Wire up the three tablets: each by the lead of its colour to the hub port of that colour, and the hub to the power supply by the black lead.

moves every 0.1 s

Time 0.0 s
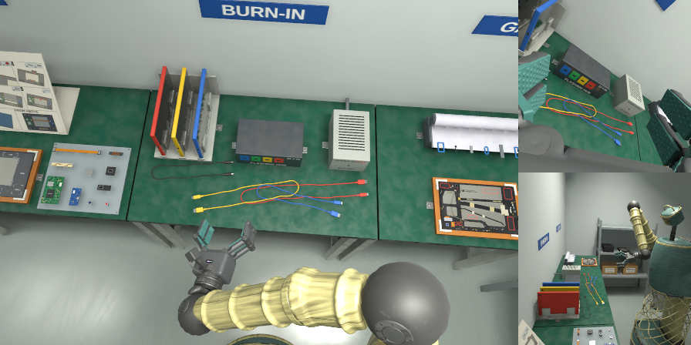C570 R481751306524529593590458490112e551648256

hold
B498500504
B491500515
B483500531
R498499497 B475499545
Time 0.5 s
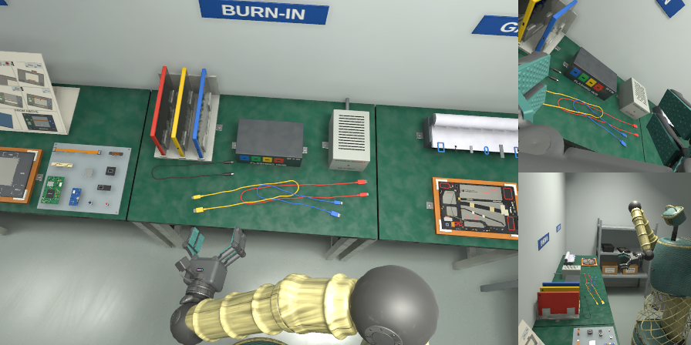C570 R472751299518529594591458496112e547648254

R497499498 B468498557
B464498565
B461497569
B459497571
B460497568
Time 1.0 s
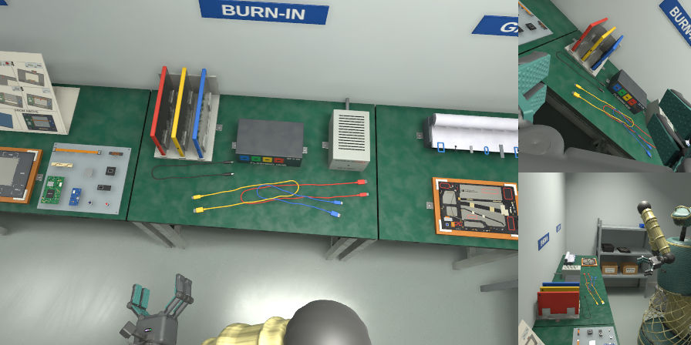C570 R439751266494529596589458519112e524648242

B464498562
B469498554
B476499542
B483499527
R501500502 B492500513
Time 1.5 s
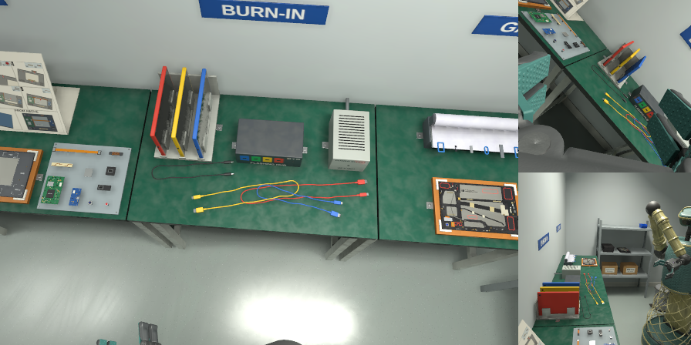C570 R424751241479529593585458532112e510648230

R502500502
hold
hold
hold
hold
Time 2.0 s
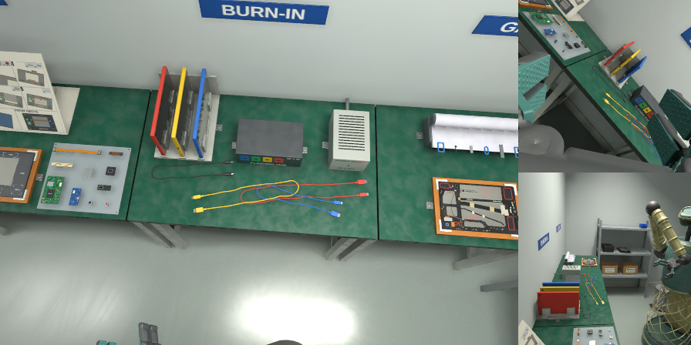C570 R425751241478529593585458533112e510648229

hold
hold
hold
R506502504499500500460
R512505510497500499460
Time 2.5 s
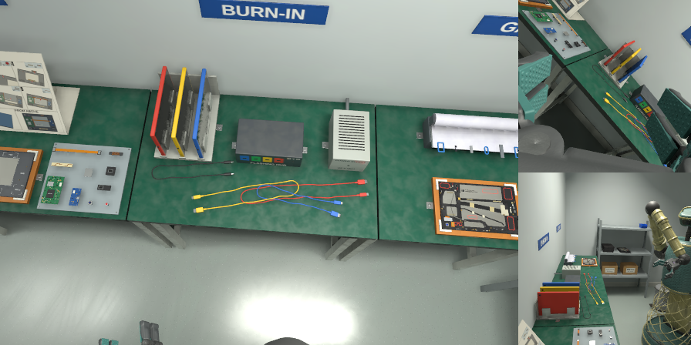C570 R426752242478530593584458533102e511648230

R519508516493500498460
R524509521489501498460
R531512526485501497463
R535515529484501497500
R537515531483501498500
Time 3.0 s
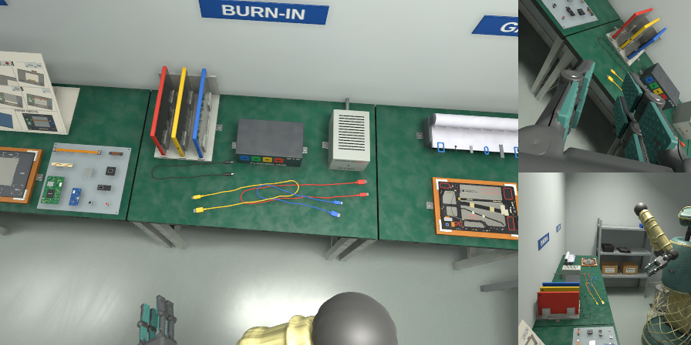C570 R441758256481552583583463542034e534652245

R538515531482501498500
R537515531482501499500
R537515531483500500500
R536516530484498502500
R536516530486497505500
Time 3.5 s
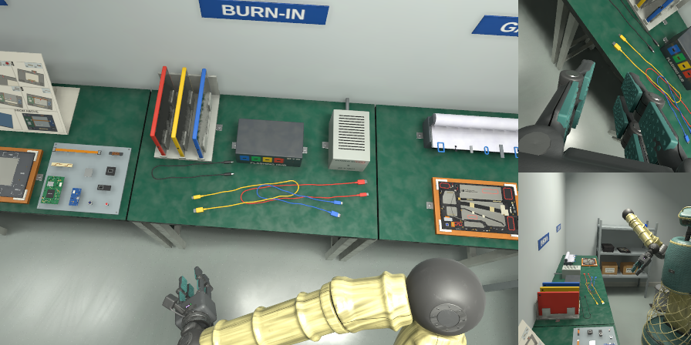C570 R461766273480575563582478552034e573665260

R536515531489495507500
R535515531493493508500
R533516530498491509500e568531492
R532515530501490510500e562525484
R532514530503490510500e564537485
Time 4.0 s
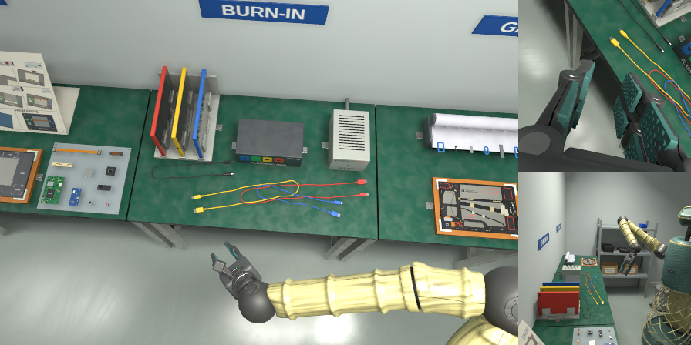C570 R479774291459575552575495566034e611684260

R534515531504490510500e566552486
R535516532505490509500e562554483
R535516532505490508500
R533515530505490508500
R533515531506490507500
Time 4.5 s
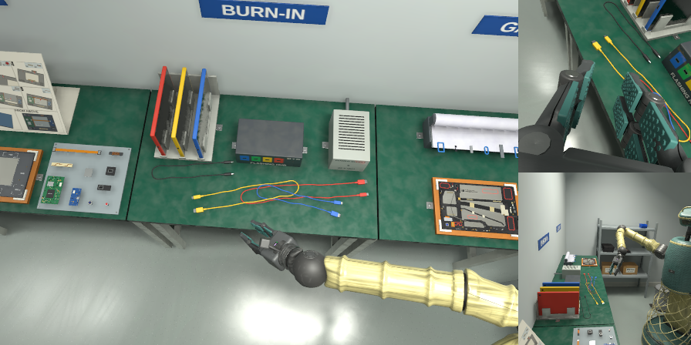C570 R496782307440564548563501578034e643711250

R530514528505492505500
R526512524503495504500
R518508517
R512505512
R506503506
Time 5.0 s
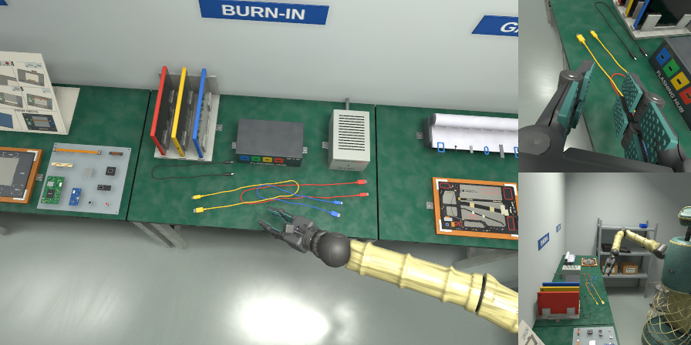C570 R508788319432557545556500583034e652720243

hold
hold
hold
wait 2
R499499499
hold
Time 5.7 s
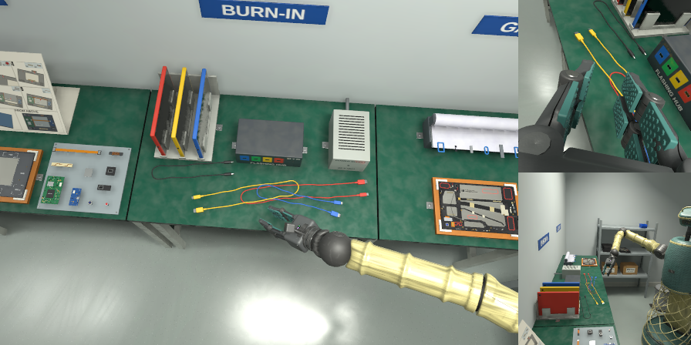C570 R509788319432557546556500583034e652720243

hold
hold
R492501498500499500500
R483503496501497501500
R473506496501493502500
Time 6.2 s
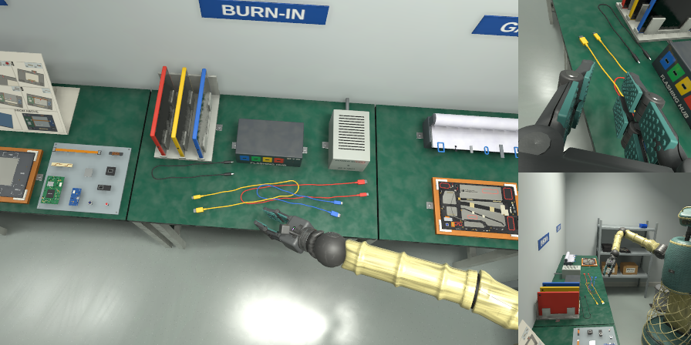C570 R505789318431557545554500584034e650719246

R467508497501489503500
R467508498501487504500
R469507500501487505500
R472506502501487505500
R475505504501486504500e446454521
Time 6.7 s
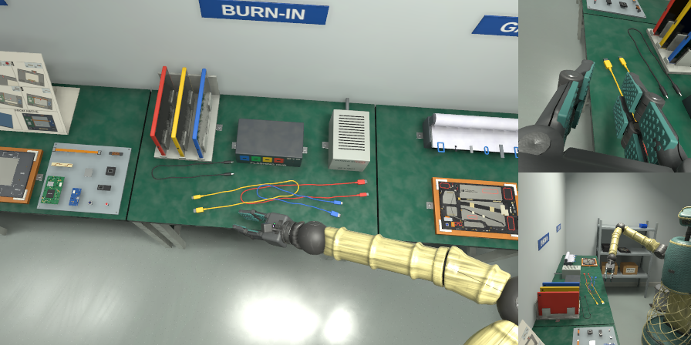C570 R487793318417550526531502595034e631704258

R477505505501485504500e446462520
R477506508501484505500e447476522
R475507512502484505500e448487524
R471510517502483505500
R468511521501483505500
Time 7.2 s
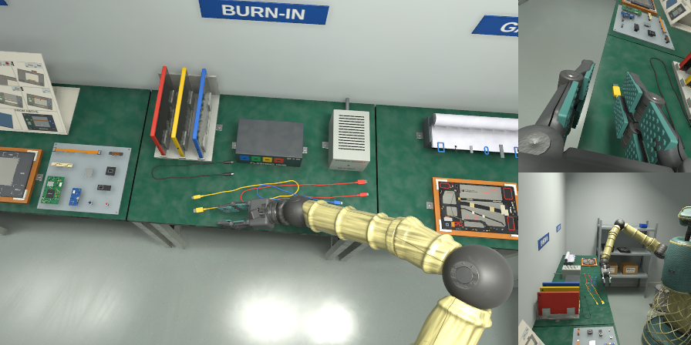C570 R473797324409542500500501600034e601692270

R466515525501485505500
R466518527501487505500
R470521523501490504500
R476522516501494502500
R484519508501498501500
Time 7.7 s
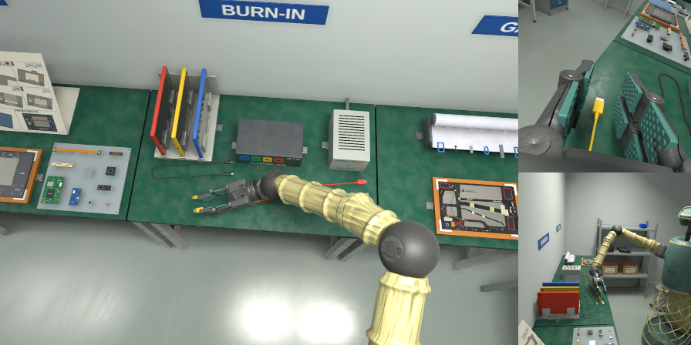C570 R457808335409536482480500598034e576705284

R491513503
R496507501
hold
hold
hold
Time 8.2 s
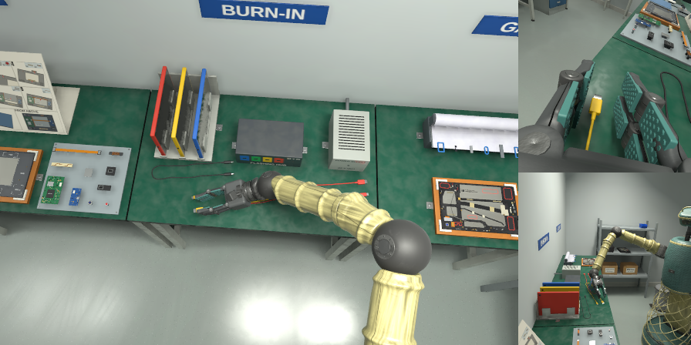C570 R455811336408536483481499598034e573709286

hold
hold
R501500500
hold
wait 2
R496503499
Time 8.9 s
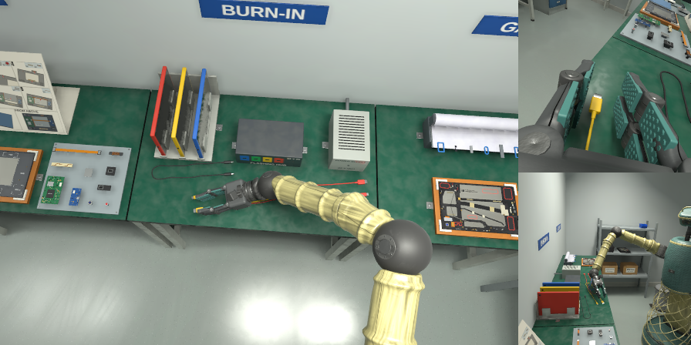C570 R455811336408536483481499598034e574709286

R492507498500501500491
R492510498
R495511499500501500500
R497511499
R499510499
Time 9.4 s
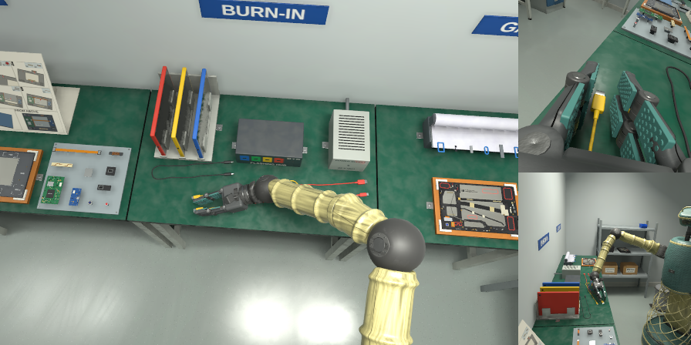C570 R452816335408536484482499598025e572713287

R500508500
R500506500
hold
hold
R499503499500500499490
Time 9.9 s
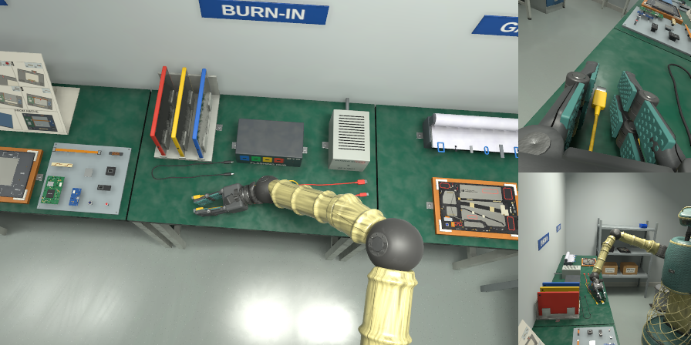C570 R452818336408536484483499598025e572715288

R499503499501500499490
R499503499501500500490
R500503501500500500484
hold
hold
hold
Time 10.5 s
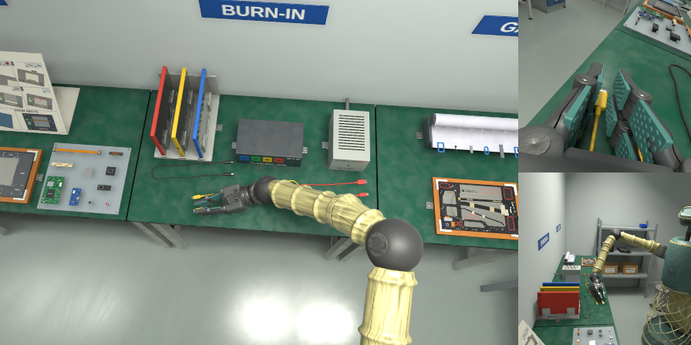C570 R452818335408536484482499598015e571714288

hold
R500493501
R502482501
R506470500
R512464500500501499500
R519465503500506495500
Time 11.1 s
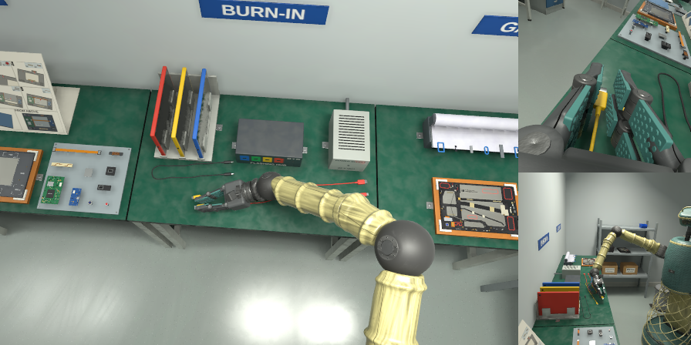C570 R455807336408536485483499599016e575706284

R525470504500512491500
R526476504501514490500
R525482504502515489500
R522489505503515490500
R519493505504516491500
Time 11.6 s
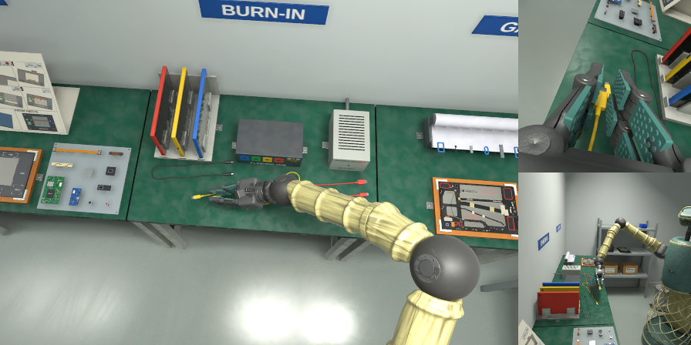C570 R469796339415552509509497600015e585687273

R517495504504517493500
R515496503505516494500
R513499502504515496500
R510500501504513498500
R510501502504513498500
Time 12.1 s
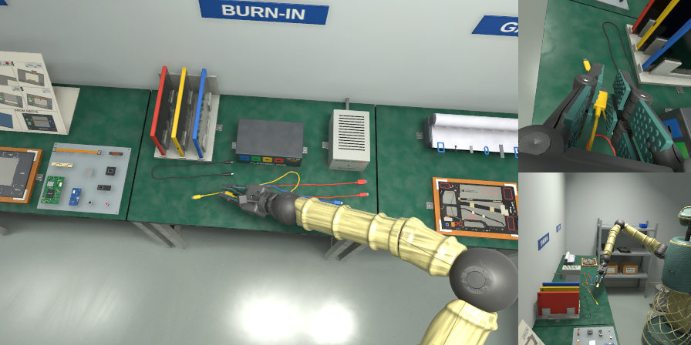C570 R476795340427558536536487592015e608698269

R512500504504515499500e549570501
R513498505505516501500e537561499
R512498504506517502500
R512500503506518502500
R512502504505518503500
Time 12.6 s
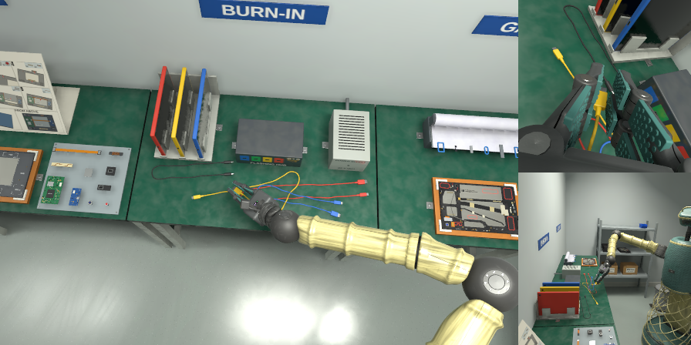C570 R483795343442553561562481576015e626726270

R511502503505518504500
R511502502505517505500
R512502503504517505500
R512503503504517505500
R512504503503518505500
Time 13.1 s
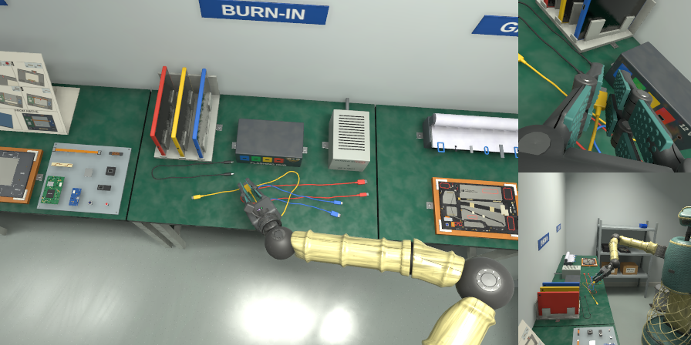C570 R490796345461543581585483550015e626736271

R513504503503518505500
R514505504503517505500
R514507505502517506500
R514508506502518506500
R513510507502518506500
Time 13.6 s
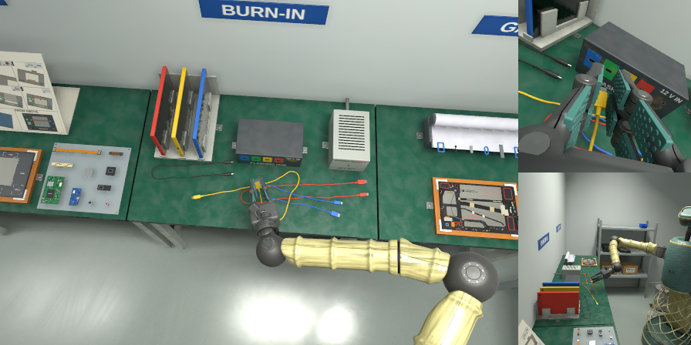C570 R497798347482537591597491523015e621741275

R512510508501517505500
R510511509501514505500
R507511509501511504500
R505512509500507502500
R503510509
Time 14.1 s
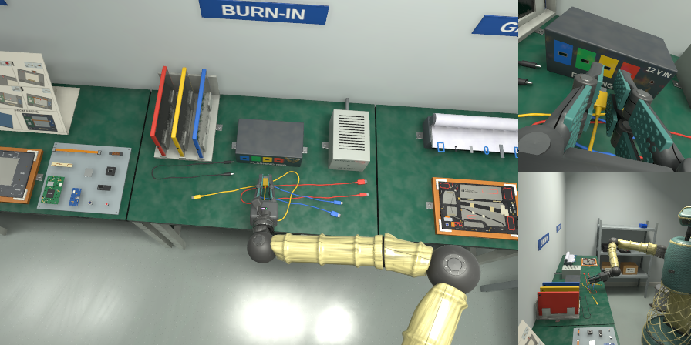C570 R503805352503535594600500496015e614745279

R502506505
R500502501
hold
hold
hold
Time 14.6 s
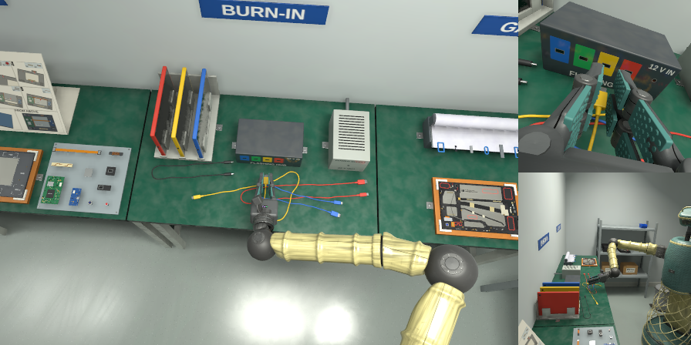C570 R503807354504535594600500496015e614746280

R500500501
R500500507500501500500e498505501
R500501514500502500500e494505503
R501501519
R501499520
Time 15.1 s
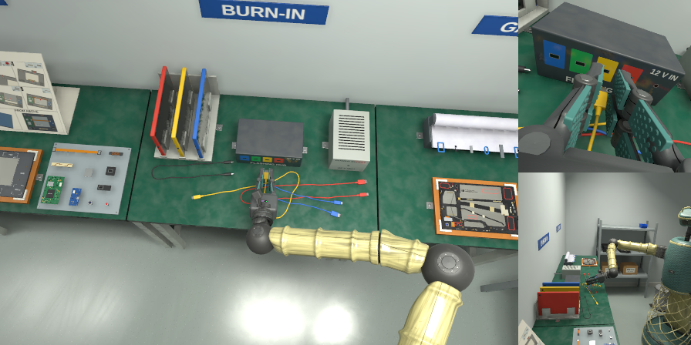C570 R504807359505535593600500494015e612747280

R501499517
R500499514
R500499510
R500499507
R500499505
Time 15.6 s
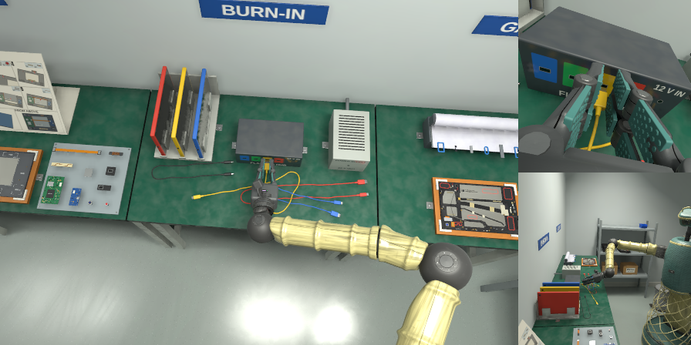C570 R504807367505535593600500494015e611746281

R500499505
R500500504501500500500
R500500505
R500500507502500500500
R501500509
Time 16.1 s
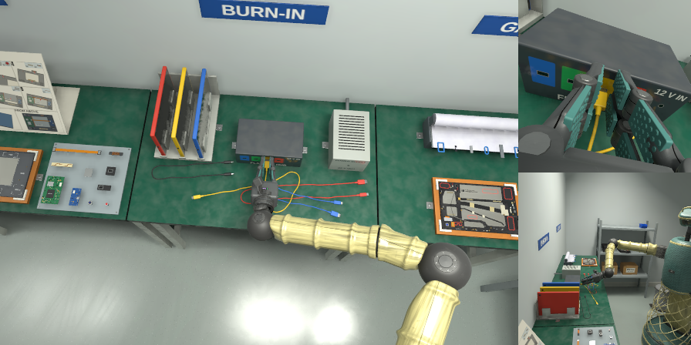C570 R504807368505535593600500494015e610747281

R501500509502500500500
hold
hold
hold
R501500508
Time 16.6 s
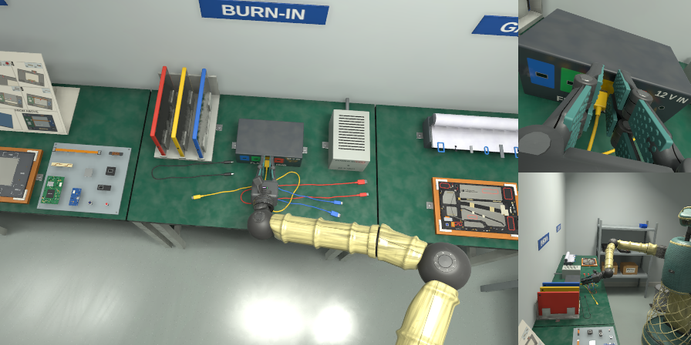C570 R504807369505535594600500494015e610747281

R501500510
R501500511503500500500
R501500511504500500500
hold
hold
R501500508502500500500
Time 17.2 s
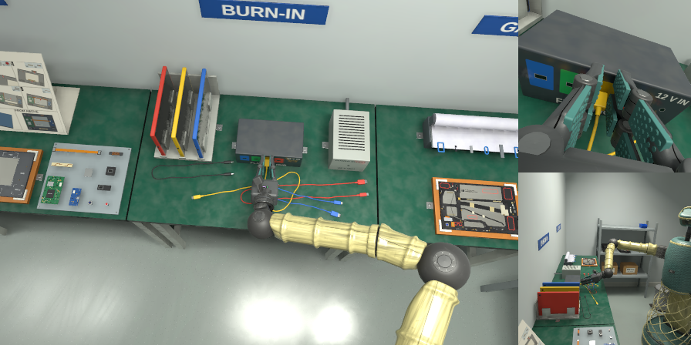C570 R504807369505534594600500494015e610747282

R501499505501500500500
R500499503500500500500
R500499501
R500499499500500500500
R500499499499500500500
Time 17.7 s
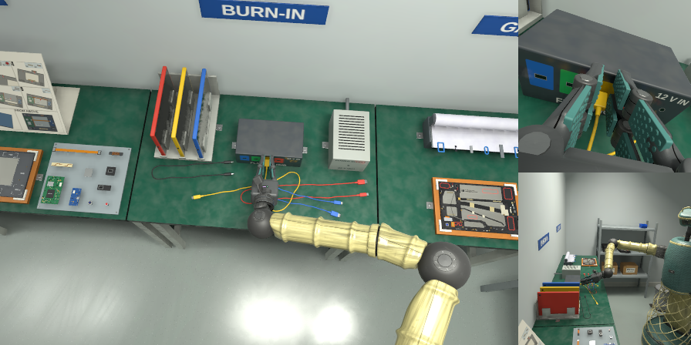C570 R504807370505535594600500495015e610746282

R500499498
hold
hold
R500499499500500500511
R500500500
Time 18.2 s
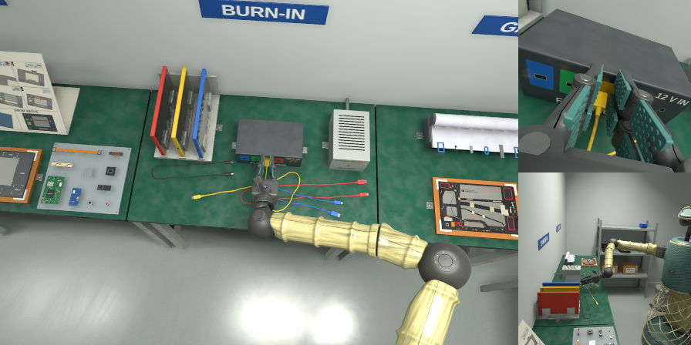C570 R504807370505535593600500495016e610746281

hold
R500499499
R501493493
R503487486500501500500
R511483482500503500500
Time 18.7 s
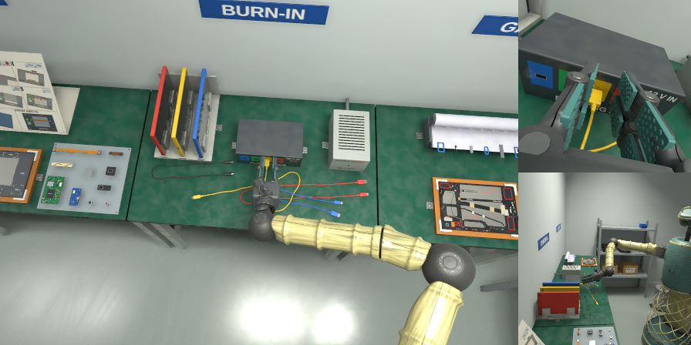C570 R506803366506535593600500494026e612745280

R520483480500505500500
R530485481500510500500
R535487482500515500508
R535491486500518500500
R533494489500519500500
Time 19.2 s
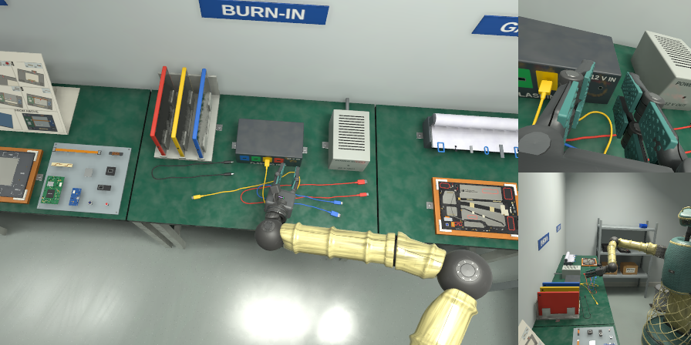C570 R522797357527536589596501471034e620743276

R530496491500519499500
R528497493500519499500
R525499495500519500500
R523500496500519500500
R521500496500519499500
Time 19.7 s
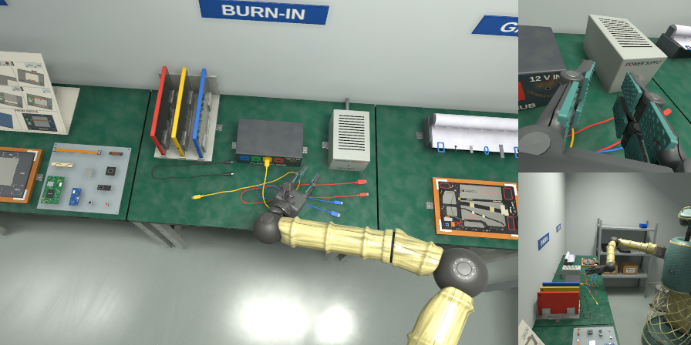C570 R537796354555536575581500441034e618743277

R521500497500519499500
R520501499500519500500
R520502500500519500500e486492507
R521503501500518500500e482472507
R522502501500518500500e479460506
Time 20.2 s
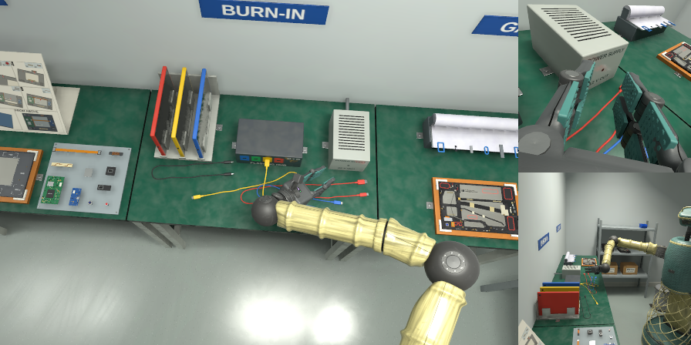C570 R549797354577536553556500417034e611739280

R524502501500518500500e479465505
R526503503500519500500e482475504
R530505505500519500500e486483503
R532507507500518500500e488489503
R535511508500518500500e487489503
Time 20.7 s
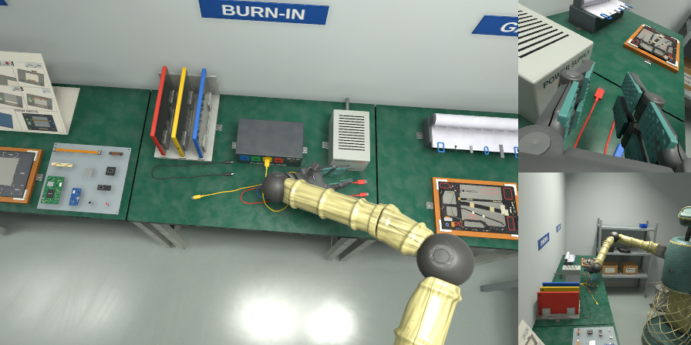C570 R563800357590535527529500404034e603726282

R536514509500517500500e482486504
R532517508500513500500e481486504
R526518506500508501500e483489504
R517516504e486491503
R510513502500501500500e487492502
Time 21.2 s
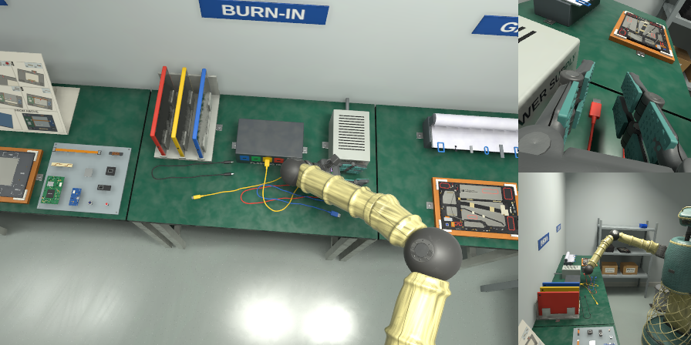C570 R579809361593536508508500400034e593720284

R503507500500500500500e492495501
hold
hold
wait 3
R499499499
hold
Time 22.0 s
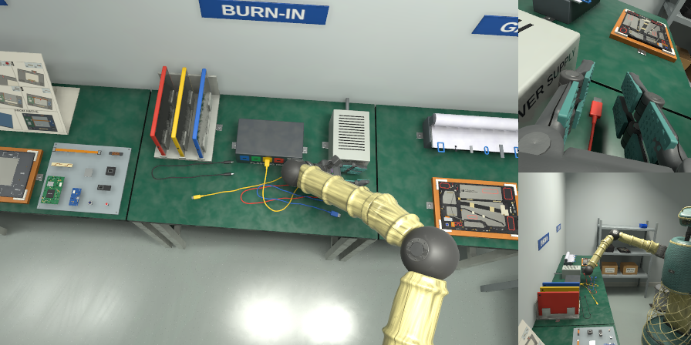C570 R579811361593536508508500400034e591719285

hold
R499500500
hold
R500501499
R502504499500499500500e497497500
R504508499500498500491e496498501
R502510499e497500501
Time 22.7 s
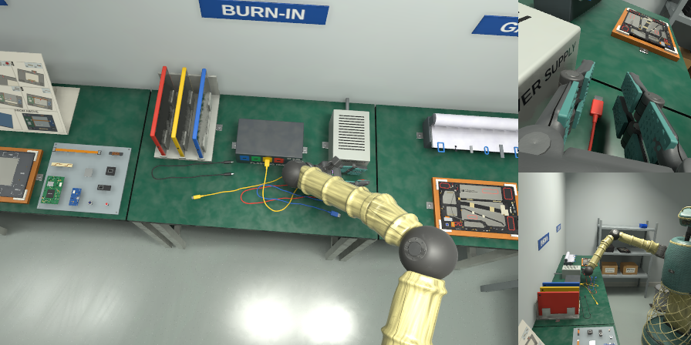C570 R580813361593536509510500400034e590718285

R501511499500499500500
R500511500
R500509500
R500506500
R500503499
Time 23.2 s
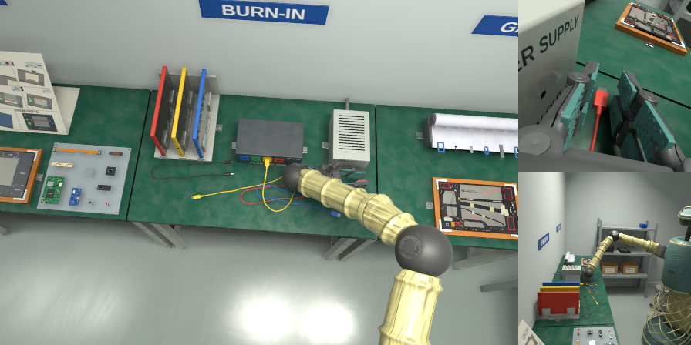C570 R580818361593536510511500401025e589721286

hold
hold
R500501500500500500475
hold
hold
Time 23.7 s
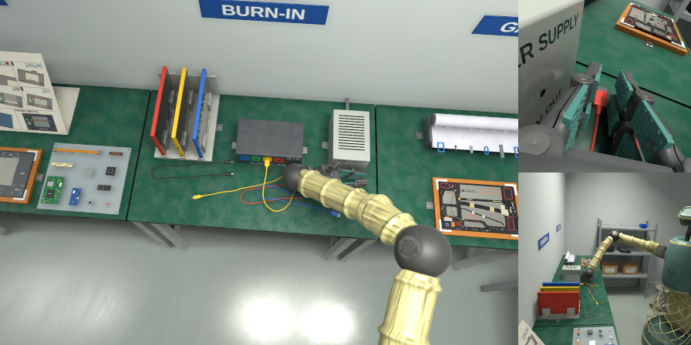C570 R580818361593535510511500401015e589721286

hold
R500501499
hold
hold
R498491499
R495481497
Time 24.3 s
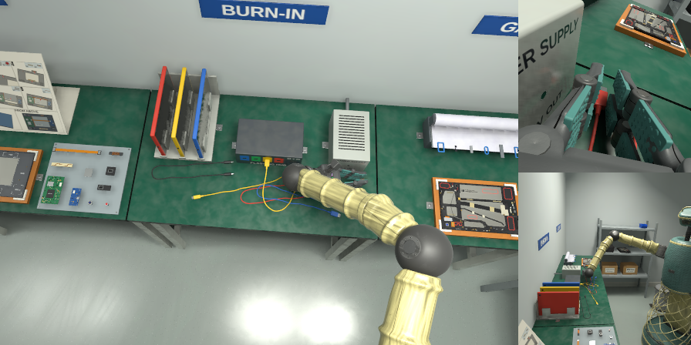C570 R580816361593535510511500401015e589720286

R488471493500497501500e495471493
R480468488500494500500e491463491
R470468484500489500500e494465490
R464474481500484500500
R463480482500482500500
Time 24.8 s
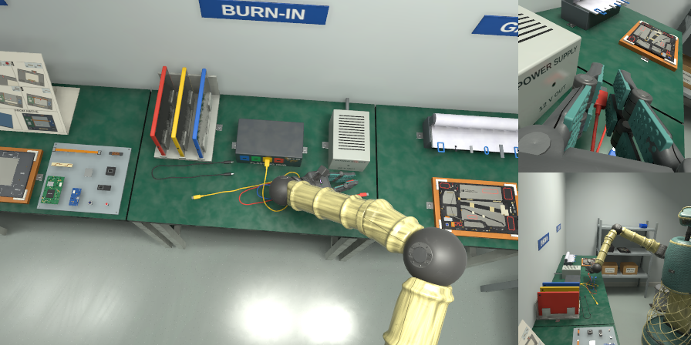C570 R566801353589536529531501405015e587704281

R465484485500482499500
R469488488500481499500
R472492490500481500500
R475494492500481500500
R476496495500481500500
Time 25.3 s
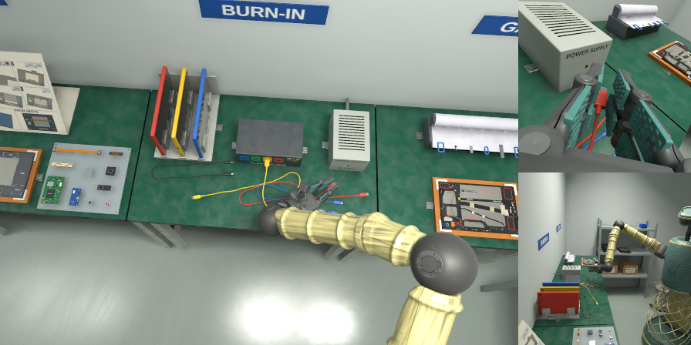C570 R551796347573535558562500422015e587694276

R477497496500481500500
R478498497500482500500e512497494
R478498498500481500500e515500495
R478500499500481500500
R476502500500481500500
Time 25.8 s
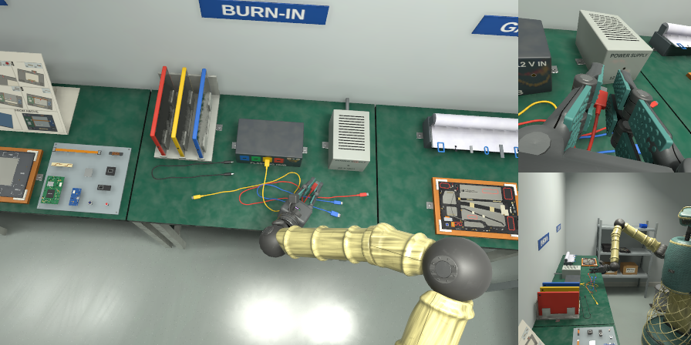C570 R538796346549535580585500448015e591691273

R474503501500481500500
R472504502500481500500
R470507504500481500500
R466510506500480500500
R465512508500481500500
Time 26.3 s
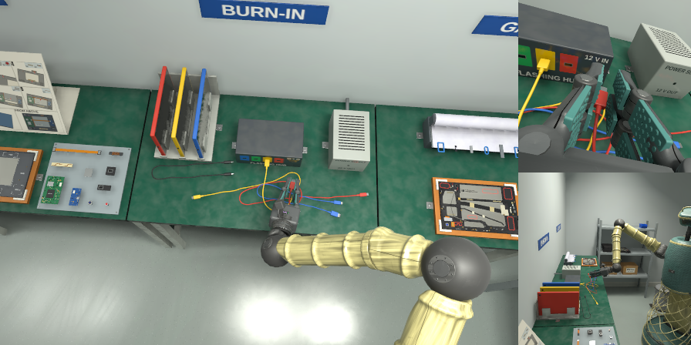C570 R524799347522534591597499477015e591691274

R470514509500484501500
R477516511499487501500
R486514512500492500500e493508506
R493512510
R497507506
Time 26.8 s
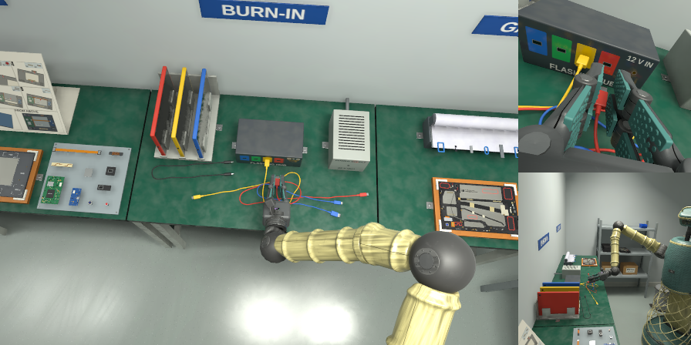C570 R513807353504534594600500496015e587696277

R499501502
hold
hold
R500500508500501500500
R501500515500502500500
